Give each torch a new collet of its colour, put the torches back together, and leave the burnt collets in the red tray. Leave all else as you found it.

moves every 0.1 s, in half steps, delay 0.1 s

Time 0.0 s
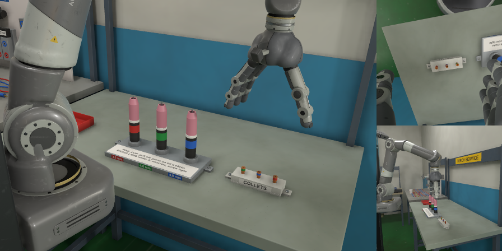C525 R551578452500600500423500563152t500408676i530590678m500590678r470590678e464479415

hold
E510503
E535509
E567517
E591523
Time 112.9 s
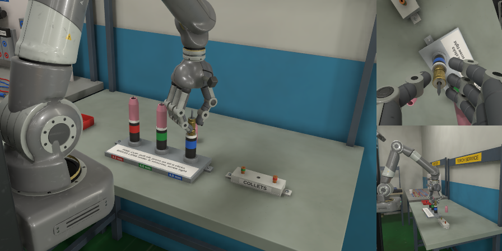C525 R507606494500600500414500449028t500473676i530524678m500524678r470524678e459480428

hold
hold
hold
hold
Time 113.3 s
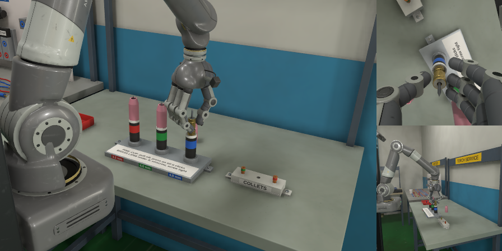C525 R508606493500600500417500445028t500473676i530524678m500524678r470524678e461481426

Rt500509500i500492500m500491500r500492500
Rt500504499i500498500m500498500r500498500
R501498502500502500500t500516494i500492497m500492497r500492497
Rt500501500i500495500m500499500r500495500
R502500503t500498501i500497501m500499500r500497501
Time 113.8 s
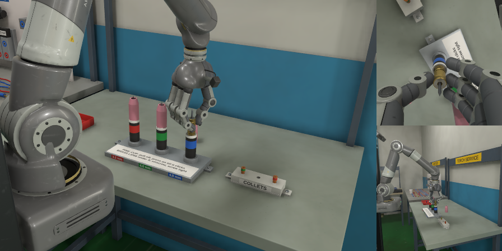C525 R508606494500600500416500446018t500480675i530517677m500521678r470516677e461481427

R504498502500504500500i500498501m500499500r500498501
R504498502500514500500t500507498i500498499m500494498r500498499
R503500500500530500500t500522491i500491496m500487495r500491496
R502500499499560498500t500533483i500485493m500479492r500485493
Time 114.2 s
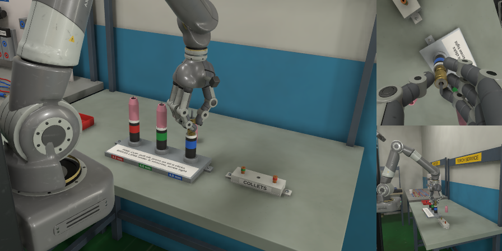C525 R508606494500600500410500456016t500483675i530513676m500522679r470513676e462481427

R502500499499588498500t500531482i500486493m500477491r500486493
R498498497500600500500t500529483i500490496m500473490r500490496
R495498497500602500500t500527485m500471490
R493498498500602500500m500470489r500498500
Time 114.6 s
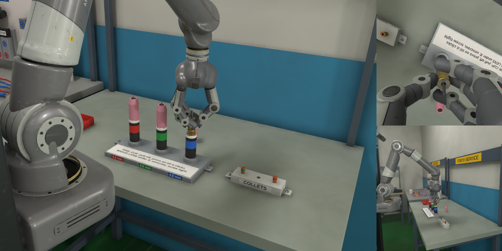C525 R509606493500600500403500526015t500487673i530499670m500525679r470498670e460481428

R493498498500602500500
R493498501500600500500t500525487i500500501r500500501
R493498501499598498500t500524487i500501501m500471489r500501501
R494498502499598498500t500522488i500502501m500472490r500501501
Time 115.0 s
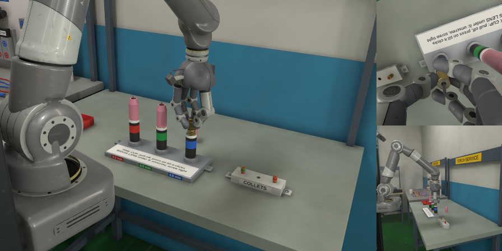C525 R508606492499600500448500586015t500487673i530498671m500525679r470498671e458480428

R494498505499598498500t500521489i500502501r500502501
R495498504500598500500t500519490i500502501m500474491
R497498505500596500500t500519491i500502501r500502501
R497498505499596498500t500518491i500502501r500502501
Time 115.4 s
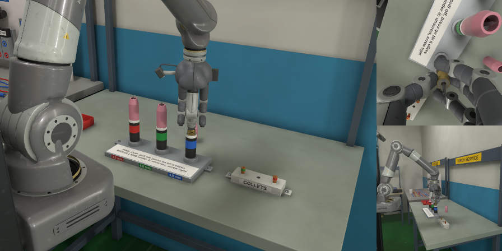C525 R507606492499600500520500598015t500487674i530500672m500525679r470500672e456480429

R497500505499598498500m500475492
R499500506500598500500t500518491m500476492r500502501
R499498506500598500500t500517492i500501501
R499500506500598500500
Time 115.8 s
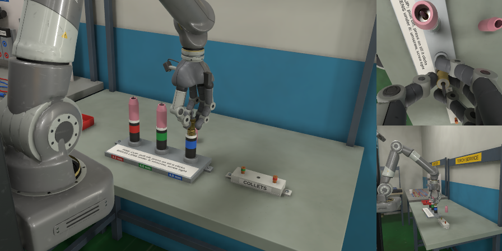C525 R506606493500600500581500559015t500486674i530502673m500525679r470502673e454480430

R502500506500596500500
R504500505500598500500t500516492i500501500m500477492
R504500505500600500500t500516493r500501501
R502500503500602500500t500515493i500501501m500478493
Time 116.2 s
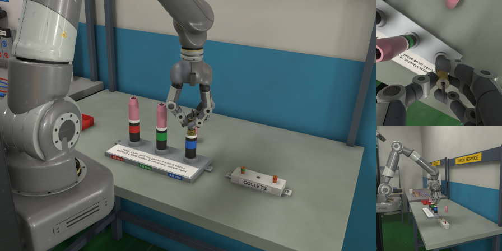C525 R506606494500600500600500498015t500486674i530503673m500524679r470502673e453480431

R504500502500602500500
R504500502498602501500
R506500501500602500500t500514494i500501500r500501500
R504500499500602500500t500513494m500479493r500502500
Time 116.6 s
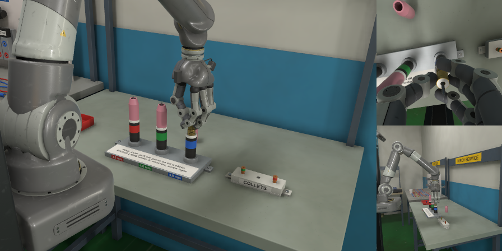C525 R507606495500600500562500422015t500485675i530504674m500524679r470503674e452481434

R504500499501600502500t500512494i500502500m500480493
R504502499501602502500
R503500498500602500500t500514494m500480493
R503500498500600500500t500517492i500498499m500478492r500498499
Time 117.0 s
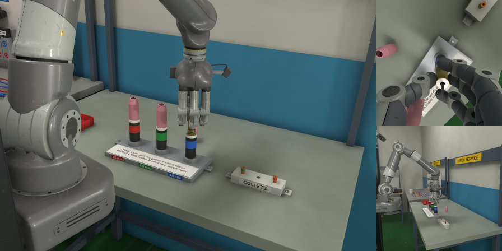C525 R508606495500600500490500401015t500485675i530505674m500524679r470505674e450481436

R503502498500600500500t500520491i500497499m500477492r500497499
R502500496500582500500i500496499m500476492r500497499
R500500497500550500500m500476491
R499500498500532500500t500518491i500499500
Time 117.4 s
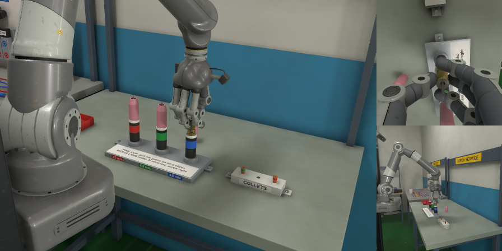C525 R509606494500600500436500423015t500486675i530502673m500524679r470502673e448482438

R498500497500526500500t500517493i500501501m500477492r500501501
R498500497500526500500t500515493i500502501
R499500498500526500500t500514494i500502501m500478493r500502501
R499502498500524500500t500513495i500502501m500480494r500502501
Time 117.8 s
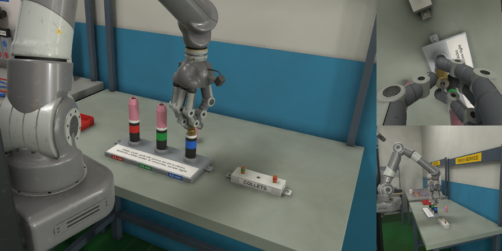C525 R509606494500600500421500439015t500485675i530503674m500524679r470503674e447482439

R499502498500524500500t500511495i500503501m500481494r500503501
R498502497500526500500t500510496e478506520
R499502498500528500500t500510496i500502501r500502501e455514540
R499502498500532500500e446522551
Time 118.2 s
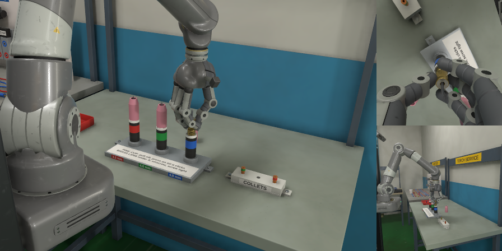C525 R509606494500600500410500456016t500484675i530506675m500523679r470506675e442484443

R499502498500534500500t500511495e444528555
R499502498500532500500e444532558
R499502498500532500500e445536559
R499502498499534498500e446542558
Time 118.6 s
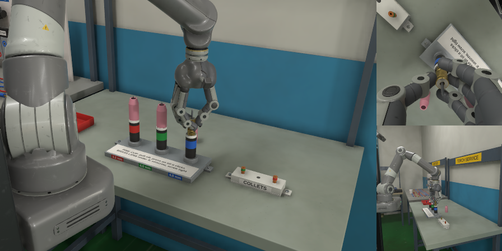C525 R509606494500600500403500477016t500484675i530506675m500523679r470506675e433488452

R499502498499532498500e449548555
R500500500500520500500e469534538
hold
Rt500513495i500499499m500480493r500499500
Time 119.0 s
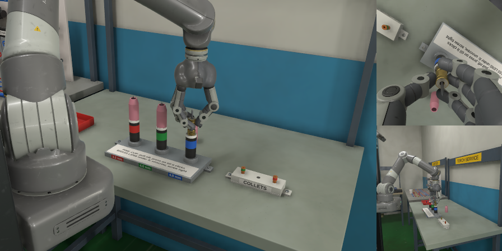C525 R509606493500600500400500496016t500484675i530506675m500523679r470506675e424497463

hold
Rt500511496m500484495
R498502501t500504499i500500501m500494499e494506505
R496502501t500499500i500502501m500501500r500501500e487510510
R493502501500498500500t500498500i500503501m500502500r500503500e486512511
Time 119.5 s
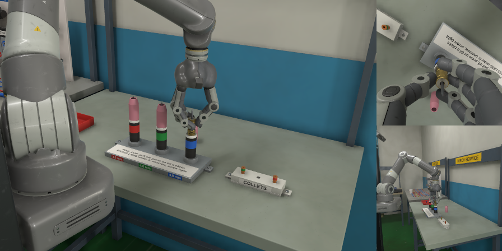C525 R509606493500600500400500496017t500484675i530506675m500524680r470505675e423498464

R493502501500496500500t500497499i500504500m500503499r500505500e485512510
R494502499500488500500t500497499i500505500m500504499r500506500e487512510
R497500500500472500500t500493499i500513501m500504499r500513501e492506506
R497500500500436500500t500493500i500513502m500500499r500513502
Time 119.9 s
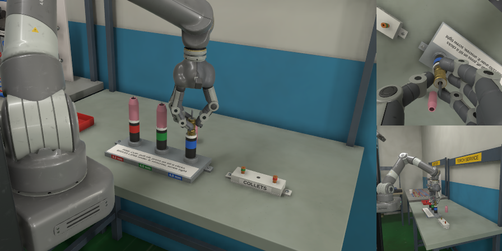C525 R508606493500600500401500488025t500478675i530510675m500527679r470511675e420500466

R499500498500402500500t500494500i500510502m500497499r500510502
R502500499500388500500t500498501i500506502
R502500499500386500500i500503501r500503501
R500498500500384500500t500501500r500502501
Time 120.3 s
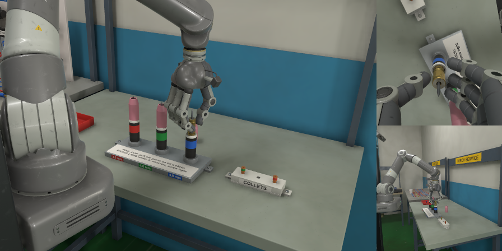C525 R507606493500600500435500424029t500473676i530523678m500525678r470522677e429490455

R500498500500384500500t500501500m500499500
R500500500500384500500
R500500500500386500500
R500498500501388502500
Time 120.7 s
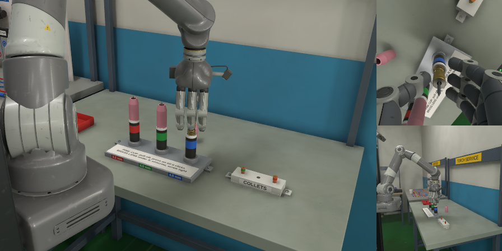C525 R507606494500600500518500402028t500473676i530524678m500524678r470524678e438485446

R500498500501388502500
R500500500500392500500
R500500500500394500500
R500500500500396500500
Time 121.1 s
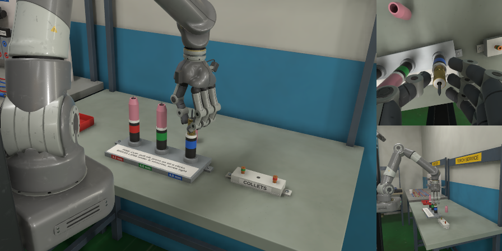C525 R507606494500600500586500449028t500474676i530524678m500524678r470524678e444483441

R502500499501396502500
R499500498501396502500
R500500500500398500500
R500500500500400500500
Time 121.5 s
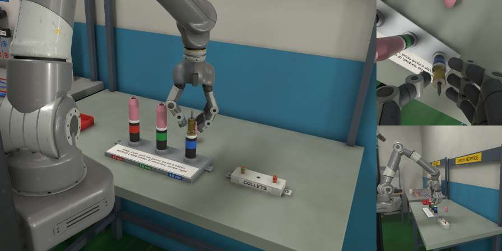C525 R507606493500600500597500526027t500474676i530524678m500524678r470524678e448482437

R500500500500398500500
R502500499500398500500
R500500500500400500500e506498495
R500500500500400500500
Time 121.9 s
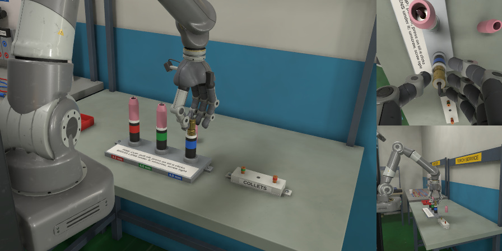C525 R508606493500600500550500587027t500474676i530524678m500524678r470524678e450481435

R500500500500400500500
R502500499501400502500
R500500500500400500500
R500500500500400500500
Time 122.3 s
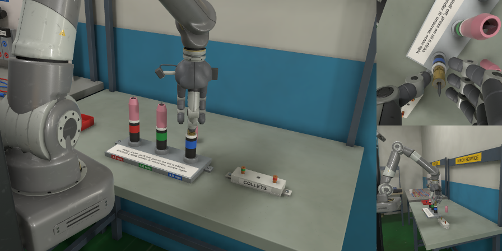C525 R508606493500600500476500597027t500474676i530524678m500524678r470524678e453481433

R500500500500400500500
R502500499500408500500
R499500498500418500500
R498500501500422500500
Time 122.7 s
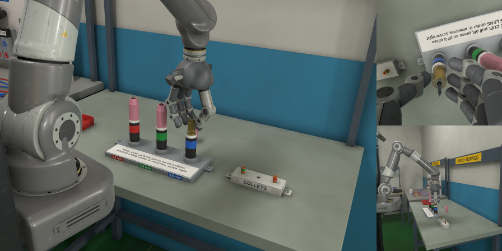C525 R508606493500600500417500556027t500474676i530524678m500524678r470524678e455480432

R500500500500414500500
R500500500500404500500
R500500500500424500500
R500500500500458500500
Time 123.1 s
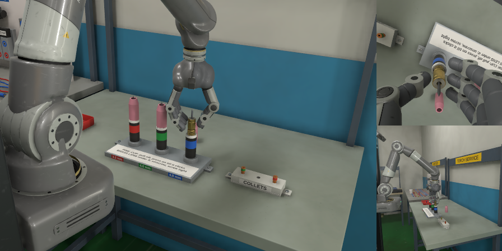C525 R507606494500600500400500493027t500474676i530524678m500524678r470524678e456480431

R500500500500480500500
R500500500500486500500
R500498500500486500500
R500500500500486500500
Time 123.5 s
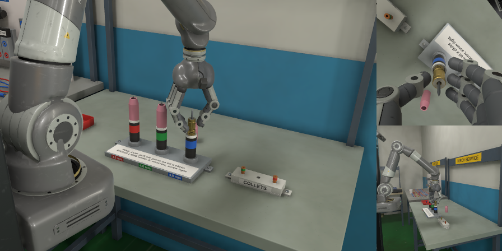C525 R507606494500600500403500475027t500474676i530524678m500524678r470524678e456480430

R502500499500486500500
R502500499500486500500
R500500500500486500500
R500500500500486500500
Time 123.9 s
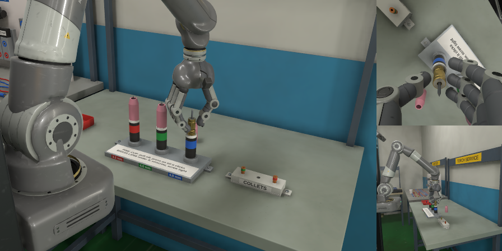C525 R508606493500600500406500465027t500474676i530524678m500524678r470524678e457480430

R500500500500486500500
R500500500500486500500
R499500498500486500500
R499500498500486500500e513500490
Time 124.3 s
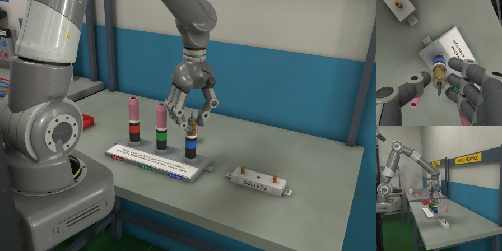C525 R508606493500600500410500456027t500474676i530524678m500524678r470524678e457480430

R500500500500486500500e525502483
R502500499500486500500e527502479
R500500500500490500500
hold
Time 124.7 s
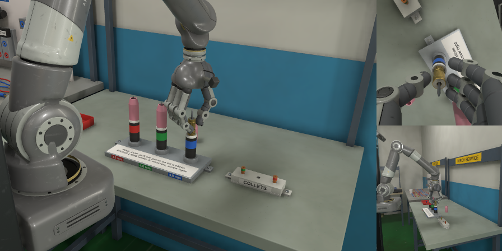C525 R508606493500600500416500445027t500474676i530524678m500524678r470524678e461481426

hold
hold
Rt500503500i500496500m500497500r500497500
R501498502500502500500t500505500i500495500m500496500r500495500
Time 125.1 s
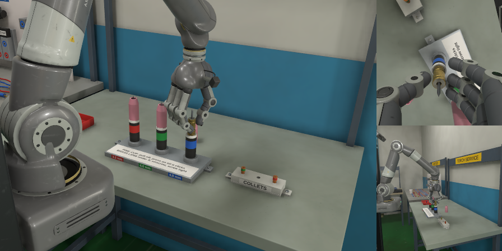C525 R507606493500600500417500445026t500474676i530523678m500524678r470523678e461481427

R502498503i500495500m500496500
R504500502t500505500i500495500m500496500r500495500
R504500502t500505500i500495500m500501500r500495500
R507498502500504500500t500505500i500495500r500495500
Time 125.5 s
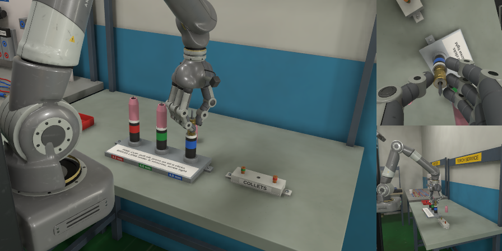C525 R508606494500600500416500446019t500480676i530516678m500522678r470517678e462481427

R507498502500516500500t500499500i500495500r500495500
R503500500500530500500t500498500i500495500r500495500
R502500499500560500500i500495500r500495500
R502500496500588500500t500499500i500494500m500498500r500495500
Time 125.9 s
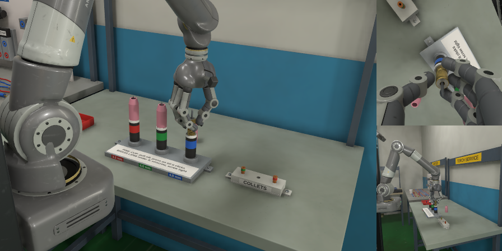C525 R509606494500600500405500470022t500479676i530511678m500525679r470511678e462481427

R500500497500598500500t500502499i500499499m500498499r500499499
R501500494500600500500t500516494i500493497m500490497r500493497
R499500496500600500500t500528486i500487493m500483494r500487494
R499500496500602500500t500532482i500484492m500478492r500484492
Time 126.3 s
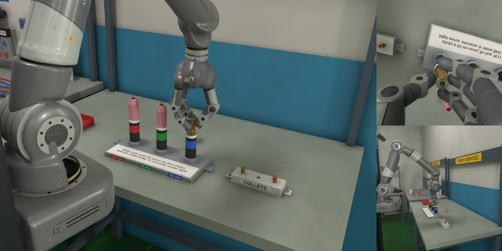C525 R509606493500600500410500544016t500486674i530502675m500525678r470504675e460481428

R496500498500600500500
R493498501499598498500t500527485i500494497m500474491r500494497
R491498502499598498500m500472490
R492498503500598500500i500499500
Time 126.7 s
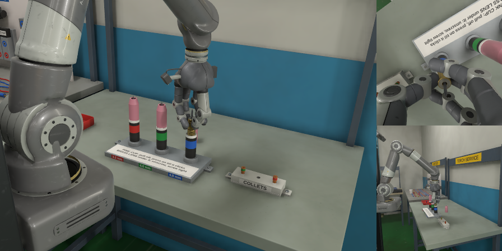C525 R508606492500600500457500590015t500489673i530492670m500527678r470493669e458480428

R494498505500596500500
R495498507500596500500i500499500
R495498507499596498500
R498498507499596498500
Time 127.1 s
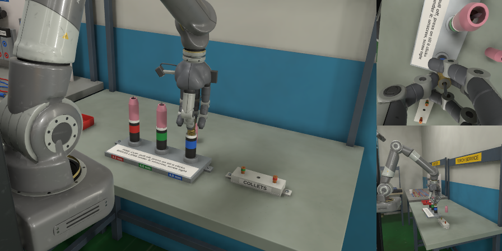C525 R507606491500600501530500596015t500489673i530491670m500527678r470492669e456480429

R499498508500596500500
R499498508500596500500
R502498509498596501500
R503498508498596501500
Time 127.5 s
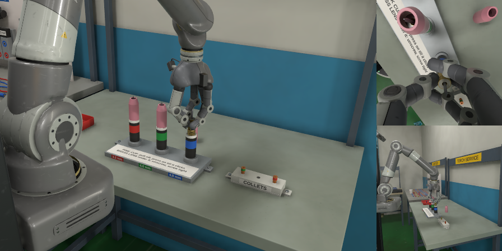C525 R506606493500600500591500543015t500489673i530490669m500527678r470492669e454480430

R505498506500596500500
R505498506500598500500
R507498505500602500500
R508500504500602500500m500471489r500499500
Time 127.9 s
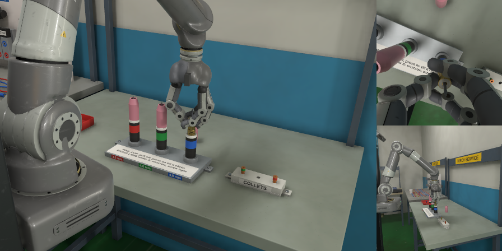C525 R505606494500600500595500469015t500489673i530490669m500527678r470492669e453481432

R508498501500600500500
R508498501498600501500
R509500498500602503500
R508500497500602500500
